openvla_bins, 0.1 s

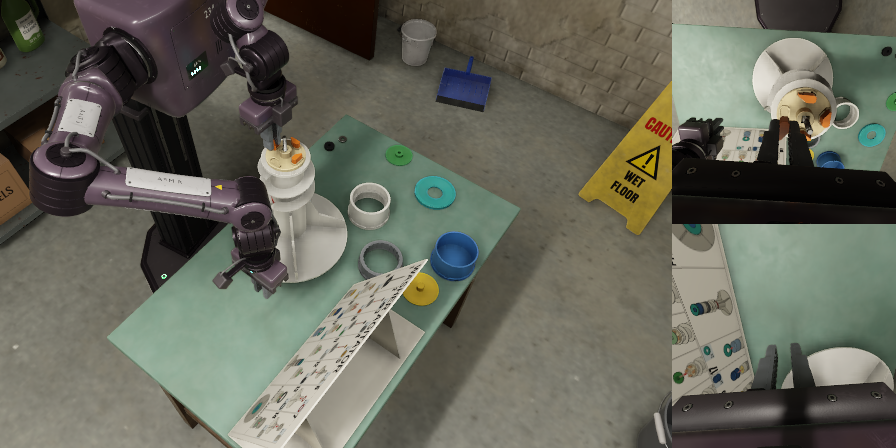R -153 137 1177, -2 58 81, -78 -52 35, 15. L -128 -167 1119, -3 57 82, 63 -63 46, 10. Base. Camera 1915, 2 -58 -82

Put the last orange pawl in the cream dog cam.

128 128 128 128 128 128 35 128 132 133 128 128 128 17 128 128 128
